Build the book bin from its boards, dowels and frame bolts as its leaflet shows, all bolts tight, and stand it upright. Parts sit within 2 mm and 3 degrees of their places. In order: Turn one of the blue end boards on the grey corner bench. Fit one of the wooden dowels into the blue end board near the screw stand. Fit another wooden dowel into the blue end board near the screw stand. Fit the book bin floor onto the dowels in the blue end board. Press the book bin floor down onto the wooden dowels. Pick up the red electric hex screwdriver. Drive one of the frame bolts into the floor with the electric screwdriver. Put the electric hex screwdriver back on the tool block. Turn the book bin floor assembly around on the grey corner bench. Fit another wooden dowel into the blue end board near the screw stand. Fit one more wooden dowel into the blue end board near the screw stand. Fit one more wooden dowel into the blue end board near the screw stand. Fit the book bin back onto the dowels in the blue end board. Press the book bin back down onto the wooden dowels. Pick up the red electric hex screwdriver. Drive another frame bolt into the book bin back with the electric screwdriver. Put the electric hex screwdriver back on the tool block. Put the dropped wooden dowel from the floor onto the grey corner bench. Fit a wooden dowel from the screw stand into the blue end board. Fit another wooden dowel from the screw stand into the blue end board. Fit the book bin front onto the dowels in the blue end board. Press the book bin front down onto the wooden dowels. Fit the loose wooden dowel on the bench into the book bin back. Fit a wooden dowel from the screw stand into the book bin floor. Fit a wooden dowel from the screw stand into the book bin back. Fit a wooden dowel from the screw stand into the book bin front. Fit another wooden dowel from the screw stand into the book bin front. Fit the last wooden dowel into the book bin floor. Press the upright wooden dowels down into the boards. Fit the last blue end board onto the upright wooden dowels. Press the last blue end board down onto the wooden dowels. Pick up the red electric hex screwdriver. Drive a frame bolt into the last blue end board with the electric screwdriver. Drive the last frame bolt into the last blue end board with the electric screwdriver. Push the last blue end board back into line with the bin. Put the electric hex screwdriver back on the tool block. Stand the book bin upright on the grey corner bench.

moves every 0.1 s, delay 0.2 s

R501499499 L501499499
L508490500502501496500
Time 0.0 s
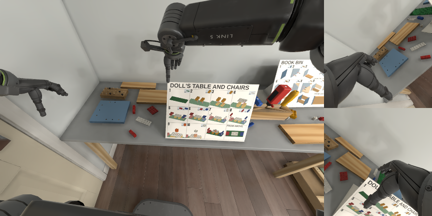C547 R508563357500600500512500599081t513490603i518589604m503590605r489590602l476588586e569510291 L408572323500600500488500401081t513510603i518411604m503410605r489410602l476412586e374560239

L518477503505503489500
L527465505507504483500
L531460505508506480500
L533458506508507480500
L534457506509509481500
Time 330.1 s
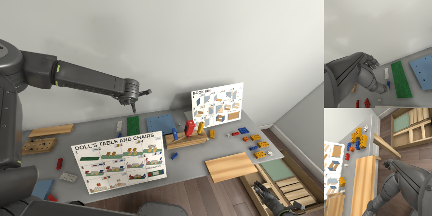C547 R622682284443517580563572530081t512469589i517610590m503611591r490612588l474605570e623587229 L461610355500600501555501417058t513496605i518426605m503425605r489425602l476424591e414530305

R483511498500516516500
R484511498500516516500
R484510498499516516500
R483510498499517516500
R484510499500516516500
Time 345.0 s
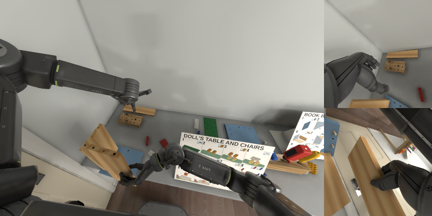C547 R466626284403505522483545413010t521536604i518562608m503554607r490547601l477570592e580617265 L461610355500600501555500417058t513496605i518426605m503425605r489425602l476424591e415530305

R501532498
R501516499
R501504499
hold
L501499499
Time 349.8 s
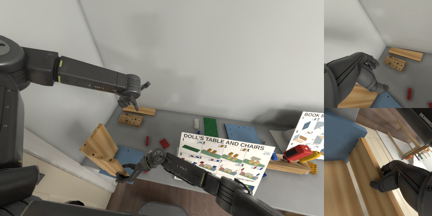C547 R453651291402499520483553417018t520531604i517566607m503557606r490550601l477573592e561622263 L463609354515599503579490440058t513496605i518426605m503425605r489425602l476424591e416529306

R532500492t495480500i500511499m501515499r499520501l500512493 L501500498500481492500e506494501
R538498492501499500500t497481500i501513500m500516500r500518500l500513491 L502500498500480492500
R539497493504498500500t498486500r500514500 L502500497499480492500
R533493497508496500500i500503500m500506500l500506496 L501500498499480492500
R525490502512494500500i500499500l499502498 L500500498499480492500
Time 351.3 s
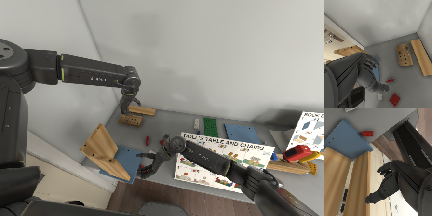C547 R476639295401497489503588453071t513498605i518581606m503581606r490582602l476586586e581613269 L464610354535590527588459523058t513496605i518426605m503425605r489425602l476424591e416531306

R506481511520488498500l501496502 L502498497498479495500e505496501
R507481511520488498500 L502498497498479495500e507492501
R507481511520488498500 L502498497498479495500
R506481511520488498500 L503498497498480495500
R506481511519487497500 L503497497497480496500
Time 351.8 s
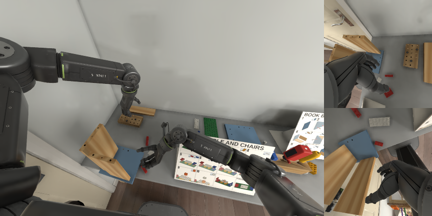C547 R479631300404505473511598482071t513498605i518581606m503581606r490582602l477582589e583607276 L465610354532588534573454550058t513496605i518426605m503425605r489425602l476424591e417531306

R505481511519487496500e501478520 L503497497497480496500
R506480511519487496500e503473522 L503497497496480496500
R506480511519488496500e503472521 L503497497496479496500
R506480511519487496500e504467521 L503497497496479496500
R506480511519487496500e503467520 L504497497496479496500
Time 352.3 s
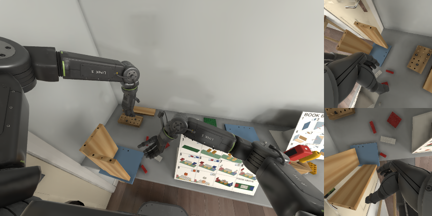C547 R481623305411520458516598514071t513498605i518581606m503581606r490582602l477582589e583598284 L466609353527588540551452572058t513496605i518426605m503425605r489425602l476424591e417531307

R506480510519487495500 L504497497496480497500
R506480510519487495500e500469516 L504497497496480497500
R505480510518487494500e500465516 L504496497495480497500
R506480510518487494500e500465514 L504496496495480497500
R506479510518487493500e498462514 L505495496494480497500
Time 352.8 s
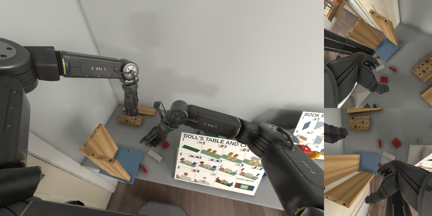C547 R484616309421537451516589542071t513498605i518581606m503581606r490582602l477582589e585584292 L467608352519589541526455585058t513496605i518426605m503425605r489425602l476424591e417531307

R506479510518487493500e498463512 L505495497494480497500
R505480510518487492500e497461511 L505495497494480497500
R505480510518488492500e497460509 L505495497494480498500
R505479510518488492500e496463507 L506494497494480498500
R505479509518488492500e496467505 L506494497493480498500
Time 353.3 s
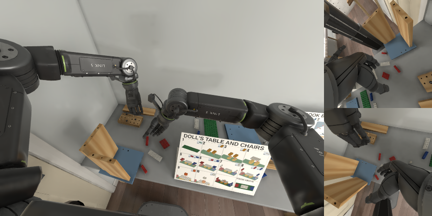C547 R487608315438560450513571569071t513498605i518581606m503581606r490582602l477582589e584568298 L468606351510592537493463593058t513496605i518426605m503425605r489425602l476424591e417532307

R506479509517487491500e494463504 L506493497493480497500e502502502
R506479509517487490500e493462503 L506493497492480498500e503501502
R506479509517488489500e492462502 L507493497492481498500e504501502
R505480509517488489500e490461500 L507493497492481498500
R505480509517489489500e492462498 L507493497491481498500
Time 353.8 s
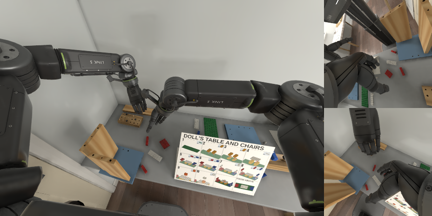C547 R489600320456580459506549587071t513498605i518581606m503581606r490582602l477582589e582552300 L471604350503596529464474590058t513496605i518426605m503425605r489425602l476424591e417532307

R505479509517489489500e491466497 L507492497491481498500
R505479508516489488500e490463495 L508492497491481498500
R506480508516489487500e489464494 L508492497491481498500e498506501
R506480508516489487500 L507492497491481497500
R505480508517489487500 L507492497491481497500
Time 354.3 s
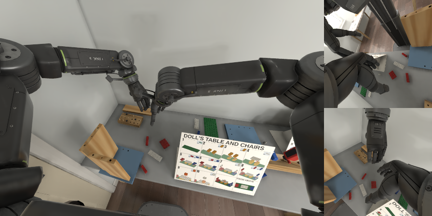C547 R492591325477594475497525597071t513498605i518581606m503581606r490582602l477582589e578535299 L474601349499599516439487578058t513496605i518426605m503425605r489425602l476424591e418532307

R505480509517489487500e489470491 L507492497491481498500
R506482508516490488500e489469489 L507492498491482498500
R504487505511493492500e492477491 L505494498494487499500
hold
hold
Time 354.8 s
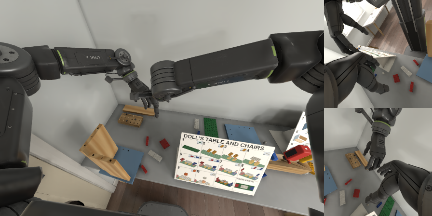C547 R495583330498600497483503599071t513498605i518581606m503581606r490582602l477582589e574521296 L476598348500600502419499559058t513496605i518426605m503425605r489425602l476424591e416534307

hold
hold
hold
R501499498
R501499497
L501500497
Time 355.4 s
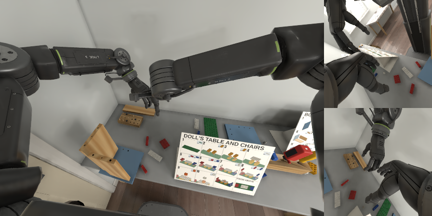C547 R495582330500600500482500598071t513498605i518581606m503581606r490582602l477582589e573518295 L477597348500600500417499556058t513496605i518426605m503425605r489425602l476424591e416534307

hold
R501499498
hold
hold
Lt515489499i500513500m500513500r500512500l498505501
Lt518477499i501508502m500510502r498511502l498516503
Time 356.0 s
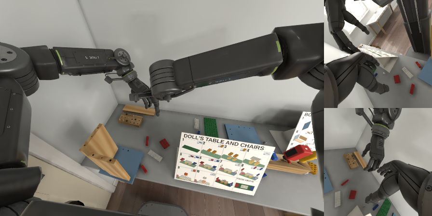C547 R495582330499600500482500598071t513498605i518581606m503581606r490582602l477582589e573518295 L477597348500600501417499556058t513496605i518426605m503425605r489425602l476424591e416534307

Lt516469496i501517498m500517496r499517498l498516503
Lt510464487i501517497m501516495r500516496l500516501
Lt506465483i500517496m501516494r501516495l503515499
Lt504474484i499516494m501515492r502515494l505514498
Lt502485490i498515493m500514492r502514493l506514496
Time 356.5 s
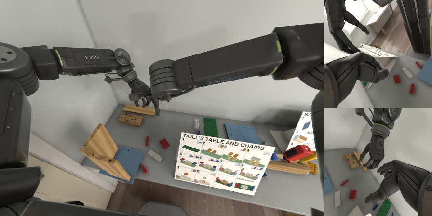C547 R495582330499600500482500598071t513498605i518581606m503581606r490582602l477582589e573518294 L477597348500600501417499556001t533460598i519447604m504446602r489445600l474443594e416534307

Lt502493495i498514492m500513491r502513492l506513495
Lt502497498i498513491m500512490r502512491l505513494
Lt502499499i499510491m501511489r501511490l505512493
Lt502500499i499507492m500510488r501510489l504511492
Li499504494m500508488r501509488
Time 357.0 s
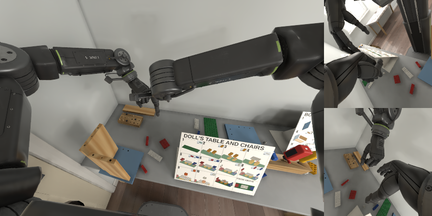C547 R495582330499600500482500598071t513498605i518581606m503581606r490582602l477582589e573518294 L477597348500600501417499556000t537440585i517469592m504467589r491466589l482464588e416534307

Li500502494m500506488r501508488l503505495
Rt509505500i500495500m500494500r500494500l500494502 Lt504500498i500502495m500503491r501507488l503502496
Rt519517499i500485501m500484500r499483500l497493503 Lt512498492i500501495m500501493r501504490l504500497
Rt518529499i501484501m499488502r498485501l497484505 Lt515496489i500501495m500499494r500501492l504499498
Rt514536494i502482499m500483497r498483498l498484503 Lt514495488i500500495m500499495r500499494l504499497
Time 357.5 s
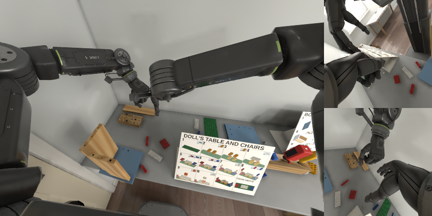C547 R495582330499600500482500598069t514498605i518580606m503580606r490581602l477581590e573518294 L477597348500600501417499556000t539439584i516474583m504477572r493478572l484476579e416534307

Rt508538487i501482498m500483496r500483497l499483503 Lt510495488i500500495m500498495r500499495
Rt504536482i500483496m501484495r501484496l502484500 Lt506495490i500500495m500498495r500498495l503499497
Rt502526484i499484495m501485493r502485494l504485499 Lt504496492i500500495m500498496r500498495l503499497
Rt501514490i498484493m501486492r502486493l506486498 Lt503497493i500500495m500497496r499498496l503499497
Rt502506495i498485492m500486491r502486492l506486496 Lt502497493i500499495m500497496r499498496l503499497
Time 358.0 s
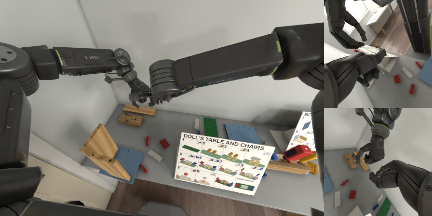C547 R495582330499600500482500598000t536551592i519551604m504553602r489552599l475555595e573518294 L477597348500600501417499556000t559432566i516475574m504474563r493478561l486477574e416534307

Rt502502498i498486491m500488490r501487491l505487495 Lt502497494i500499495m500497496r499497496l503499497
Rt502501499i499489492m500489490r501488490l505488494 Li500499495m500497496r500497496l502499497
Ri499493493m500490489r501489489l504491494 Li500498496m500497497r500497496l502499497
Rt501500499i499496494m500491488r502491489l503493495 Li500498496m500497497r500497496l502499497
Rt501500499i500498495m500492488r502492488l503495495 Li500498496m500497497r499497496l502499496
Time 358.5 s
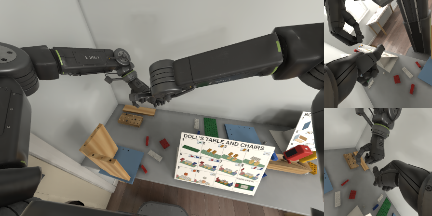C547 R495582330499600500482500598000t538560585i516529592m504533587r491531586l483535588e573518294 L477597348500600501417499556000t562428558i516474566m504470557r493474555l488477569e416534307

Rt504500498i500498495m500494489r501493488 Li500498496r499497497 B499500501
Rt512502492i500498495m500497491r500496489l504501498 Li501498496r499497497l501499496 B495500509
Rt515504489i500499495m500500493r500498492l504502498 Li501498496l501499496 B487499523
Rt513505487i500499495m500501495r500500494l504502498 Li501497496 B478498538
Rt510506487i500500495m500502495r500501495l504502498 Ll501499496 B471498552
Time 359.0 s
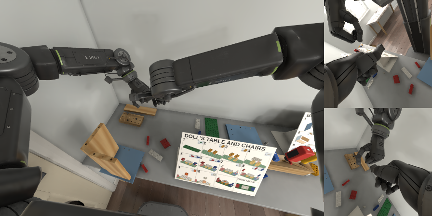C547 R495582330499600499482500598000t547562580i516525583m504523570r493521568l484525580e573518293 L477598347499600500417499556000t562427557i516471560m504466553r492468550l488476564e416533307

Rt507506487i500500495m500502495r500502495l504502498 Li500497497r500501500 B465497562
Rt505505489i500500495m500502495r500502495l504501498 Li500497497l500499496 B462496567
Rt503504492i500500495m500503496r500502496l503501498 Li500497497l500499496 B461496568
Ri500500495m500503496r500502496l503501498 B463497566
Ri500501495m500503496r499503496l503502498 Ll500499496 B467497559
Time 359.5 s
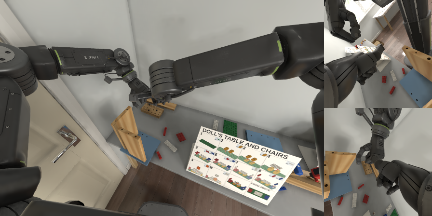C547 R495582329500600500482500598000t561570562i516525576m504526563r493522561l486523576e573518294 L477597347500600501417500556000t562427557i517467555m504466553r492468549l489476560e416533306

Ri500501495m500503496r499503496l503502498 Ll500499496 B474497547
Ri500501495m500503496r499503496l502501497 B481498533
Ri500501496m500503497r500503496l502501497 Ll499499496 B490500518
Ri500502496m500503497r500503496l502501497 Ll499499497
Ri500502496r500503497l502501497 Ll499498497
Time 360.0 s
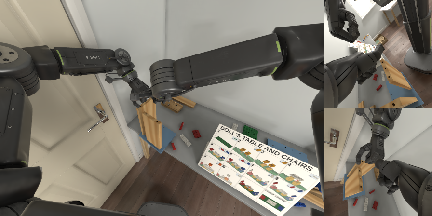C547 R496582331500600500482500598000t562572558i516526567m504531556r492527554l487523571e574518296 L477597349500600501417499556000t562427557i517465553m504466553r492468549l487475556e417534310

Ri500502496r499503498l502501497 Ll499498497
Ri501502496l502501497 Ll499498497
Ri501502496l502501497 Ll499498496
Ri501503496l501501496
Ri500503497 Ll499498497
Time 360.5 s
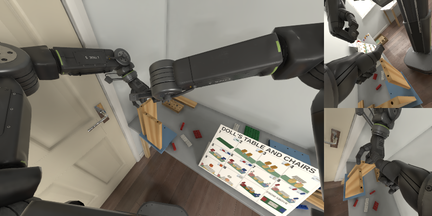C547 R495582330499600500482500598000t562572558i516529560m504534554r491532549l488523567e573518294 L477598348500600500417499556000t562427557i517465553m504466553r492468548l485473552e416534306

Ri500503497l501501496 Ll499498497
Ri500503497l501501496 Ll499498497
Ri501503497l501501496 Ll499498497
Rl501501496
Ri500501499l501501496
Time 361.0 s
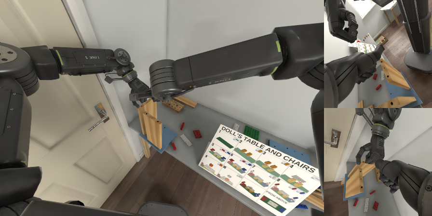C547 R495582330499600500482500598000t562572558i517534555m504534554r491532549l488524563e573518294 L477598348500600500417499556000t562427557i517465553m504466553r492468549l483470547e416534307

R501503498r500499500l501501496 L501501498
R501518499l501501496 L501510499
R501535499l500501496 L501520499
R501546499l500501496 L501526499
R501550499l500501496 L501528499
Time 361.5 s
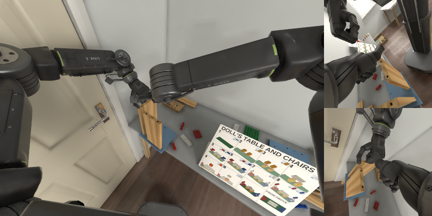C547 R495586330499600500482500598000t562572558i517535554m504534554r492533549l488525559e573519295 L477599348500600501417499556000t562427557i517465553m504466553r492468549l483469546e416534307

R501550499l500501496 L501527499
R501550498l500501496 L501527499
R501548499l500501496 L501526500
R502544500l499501496 L501524500
R502529500 L501516500500500500500
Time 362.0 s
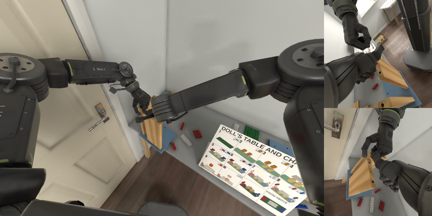C547 R495607330500600499482500598000t562572558i517535554m504534554r492533549l487526555e570531300 L477612348500600500417500556000t562427557i517465553m504466553r492468549l483469546e417540309

Rl499502497
R501503499l499502497
Rl499502497 L501499498
Rl499502497
Rl499502497
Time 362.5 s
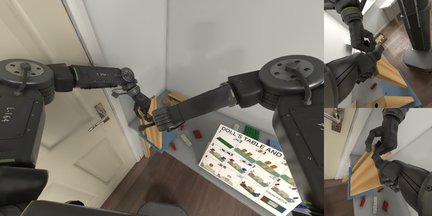C547 R496617330499600500482500598000t562572558i517535554m504534554r492533548l485527552e568539303 L477617348500600500417500556000t562427557i517465553m504466553r492468549l483469546e418544310

Rl499502497
R501500500l499502497
Rl499502497 L501499500
hold
R501499499 L501499499
hold
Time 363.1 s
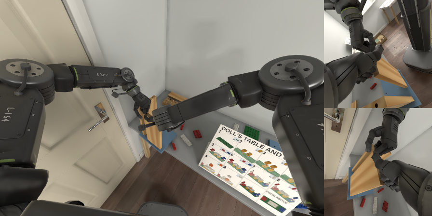C547 R496617331499600500482500598000t562572558i517535554m504534554r492532549l483531547e568539303 L477617349500600500417500556000t562427557i517465553m504466553r492468549l483469546e418544310

hold
R501500499 L501500498
R501504498501500499500 L501505498
R502509497 L502509497
R502511497 L502511497
R502511497 L501511497
